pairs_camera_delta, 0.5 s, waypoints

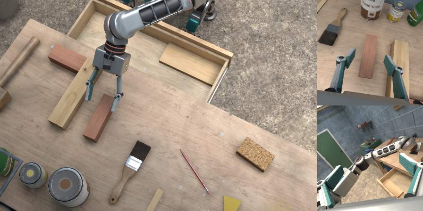R -131 -606 1313, 61 76 -23, -76 64 8, 144. L -186 -15 1427, -27 86 44, -91 -38 17, 81. Camera 2305, -2 -35 -93

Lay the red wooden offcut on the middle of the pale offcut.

R: position x=+0 y=+0 z=+0 | L: position x=-4 y=+31 z=+39 rotation rx=-0.1 ry=-0.4 rz=-0.3 grip=-7
